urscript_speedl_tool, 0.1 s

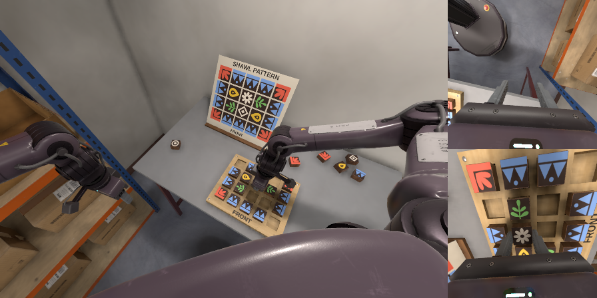R 141 674 316, -3 99 12, -50 9 -86, 39. L -341 574 221, 0 100 0, -94 0 34, 60. Base. Camera 1518, 0 81 58, 100 0 0

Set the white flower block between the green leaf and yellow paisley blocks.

speedl(in_tool([-0.016, -0.011, 0.037, -0.30, 0.25, 0.01]), a=5) # right
rq_move(130) # right
speedl(in_tool([0.000, 0.000, 0.000, 0.00, 0.00, 0.00]), a=5) # left
rq_move(116) # left
set_base([0.000, 0.000, 0.00])
